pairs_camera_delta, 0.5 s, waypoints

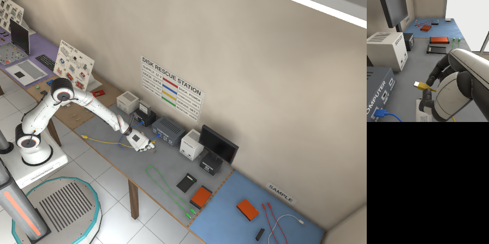R -218 150 1814, 37 32 87, 64 59 -49, 0, tips 25 52 154, 26 82 157, 9 64 89, -14 61 79, -31 59 72. Base. Camera 1550, 11 -67 -73

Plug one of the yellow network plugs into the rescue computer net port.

position x=+24 y=+14 z=+59 rotation rx=-1.7 ry=-10.4 rz=-6.9 thumb thumb_x=+3 thumb_y=+27 thumb_z=-15 index index_x=+5 index_y=-26 index_z=-17 middle middle_x=+0 middle_y=-1 middle_z=+1 ring ring_x=+0 ring_y=+0 ring_z=+0 little little_x=+1 little_y=+0 little_z=+0 | base forward=+0 left=+0 turn_left=+0.0
